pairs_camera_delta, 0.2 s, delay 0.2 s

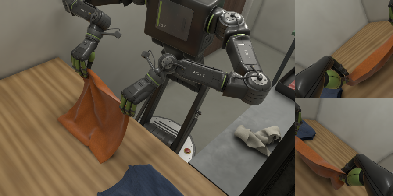R -248 -95 1183, -11 86 50, -53 38 -76, 0, tips 16 41 125, 22 51 126, 5 47 126, -12 47 122, -28 49 109. L -74 40 1067, -28 74 61, 78 -19 60, 0, tips 16 -40 125, 23 -53 126, 4 -53 126, -13 -47 122, -27 -49 109. Base. Camera 964, 11 -73 -67

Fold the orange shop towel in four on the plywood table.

R: position x=+5 y=-32 z=-33 rotation rx=-2.8 ry=-1.3 rz=+1.8 thumb thumb_x=+4 thumb_y=+37 thumb_z=-20 index index_x=-3 index_y=-21 index_z=-10 middle middle_x=+0 middle_y=-11 middle_z=-6 ring ring_x=+0 ring_y=+0 ring_z=+0 little little_x=+0 little_y=+0 little_z=+0 | L: position x=+5 y=-32 z=-33 rotation rx=-2.4 ry=-2.5 rz=+1.6 thumb thumb_x=+3 thumb_y=-37 thumb_z=-20 index index_x=-4 index_y=+23 index_z=-11 middle middle_x=+1 middle_y=+11 middle_z=-6 ring ring_x=+0 ring_y=+0 ring_z=+0 little little_x=+0 little_y=+0 little_z=+0
